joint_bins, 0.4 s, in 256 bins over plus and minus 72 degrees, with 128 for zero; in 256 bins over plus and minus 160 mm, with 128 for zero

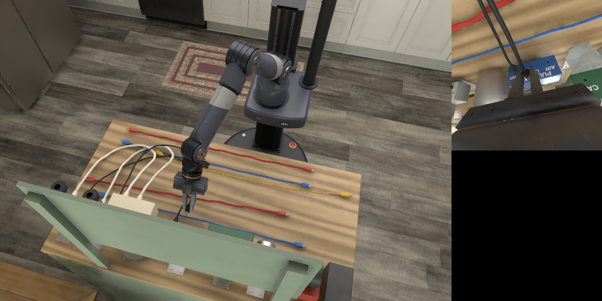R joints 19 51 65 18 35 -32, 705 -177 107, 54 0 -84, -1 100 0, 15. Torso joints 578. Base. Camera 1177 99 1288, -52 -15 -84, -26 97 -1

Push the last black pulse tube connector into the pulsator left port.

128 129 127 128 129 129 0 128 128 128 128
